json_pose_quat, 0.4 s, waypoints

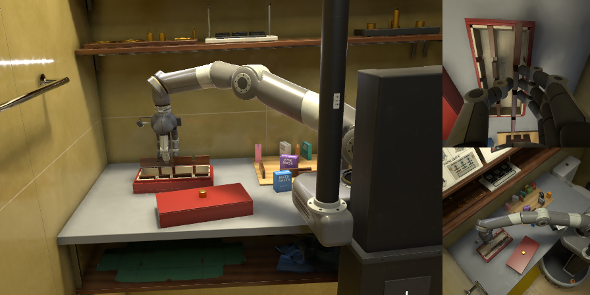R 613 534 110, 5 -1 -100, 99 -12 5, 5, tips 0 -16 175, 30 12 178, 0 12 178, -30 12 178. Camera -865 492 606, 95 -11 -31, -13 -99 -4
{"arm": {"position": [0.613, 0.534, 0.110], "rotation": [0.020, 0.750, 0.661, 0.017], "gripper": 0.005, "thumb": [0.000, -0.016, 0.175], "index": [0.030, 0.012, 0.178], "middle": [0.000, 0.012, 0.178], "ring": [-0.030, 0.012, 0.178]}}

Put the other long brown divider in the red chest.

{"arm": {"position": [0.614, 0.537, 0.107], "rotation": [0.013, 0.746, 0.666, 0.014], "gripper": 0.000, "thumb": [0.000, 0.007, 0.164], "index": [0.030, 0.000, 0.173], "middle": [0.000, -0.001, 0.172], "ring": [-0.030, 0.000, 0.173]}}
